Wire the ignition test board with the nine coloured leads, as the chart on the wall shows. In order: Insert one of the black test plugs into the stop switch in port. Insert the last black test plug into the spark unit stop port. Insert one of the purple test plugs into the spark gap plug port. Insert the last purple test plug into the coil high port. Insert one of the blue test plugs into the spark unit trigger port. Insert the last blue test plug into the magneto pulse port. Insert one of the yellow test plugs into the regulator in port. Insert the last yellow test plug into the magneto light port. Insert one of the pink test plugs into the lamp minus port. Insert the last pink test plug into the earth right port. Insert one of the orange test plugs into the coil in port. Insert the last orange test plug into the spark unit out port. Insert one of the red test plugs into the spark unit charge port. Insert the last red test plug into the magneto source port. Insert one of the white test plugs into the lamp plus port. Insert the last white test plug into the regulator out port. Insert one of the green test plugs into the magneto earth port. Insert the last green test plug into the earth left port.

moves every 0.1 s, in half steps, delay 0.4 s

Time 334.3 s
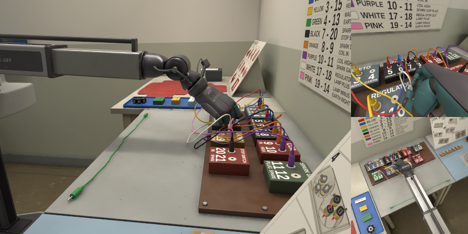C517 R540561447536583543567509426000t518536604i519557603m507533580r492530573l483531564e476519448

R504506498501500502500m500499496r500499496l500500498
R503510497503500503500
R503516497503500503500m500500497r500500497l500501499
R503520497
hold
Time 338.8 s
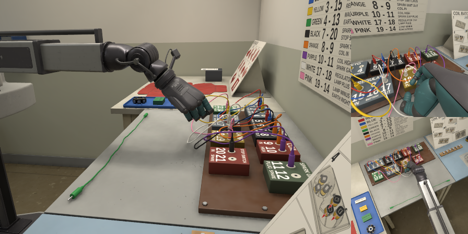C517 R516552433535582544567511426006t518530604i518565605m506536587r491531578l482532570e454512437

R499484498t500502500i500498500
R499468498t500502499i500498499
R499476498t500505497i501495497m500499497r500500497l501500498
R502492499t500500499i500499499m500501500r500501500l501500501
R502500499t500502499i500497499m500500499r500500499l501500500
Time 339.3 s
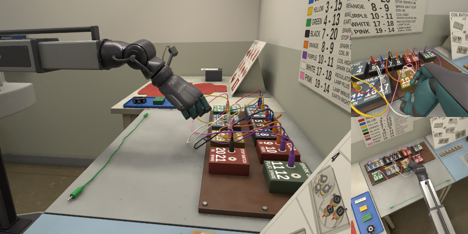C517 R515551432535583544567511426006t518530604i518565605m506536587r491531578l482532570e452510435

Rt500499501i500502501m500501502r500500501l500501502
Rt500499501 B501500500
B509500500
B523501500
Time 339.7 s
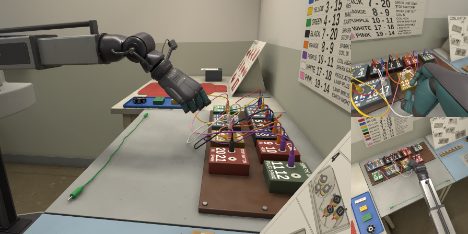C517 R515547432535583544567511426000t518533603i519562603m506536585r491531577l482532569e452506435

B536502500
B541503500
B538502500
B528502499
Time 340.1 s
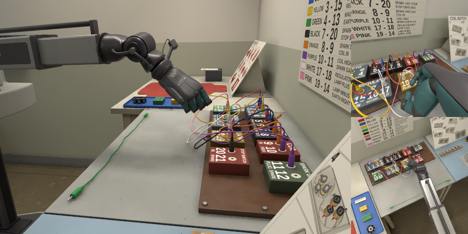C517 R516546432535582544567511426003t518532604i519563604m506536587r491531578l482532570e454506435

B514501499
hold
hold
hold
